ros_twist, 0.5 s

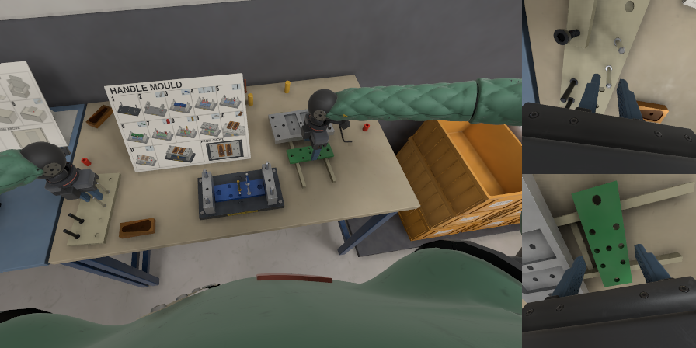R 633 -268 910, 1 0 -100, -100 -4 -1, 74. L 539 452 932, 0 0 -100, 0 -100 0, 26. Base. Head -9 60. Camera 128 -8 1655, 49 -8 -87, -15 -99 0

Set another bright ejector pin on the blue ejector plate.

right_twist: {linear: {x: 0.000, y: 0.000, z: 0.000}, angular: {x: 0.00, y: 0.00, z: 0.00}}
right_gripper: {position: 0.074}
left_twist: {linear: {x: 0.000, y: 0.000, z: -0.012}, angular: {x: 0.00, y: 0.00, z: 0.00}}
left_gripper: {position: 0.026}
cmd_vel: {linear: {x: 0.000, y: 0.000}, angular: {z: 0.000}}
head: {pan: 0.00, tilt: 0.00}
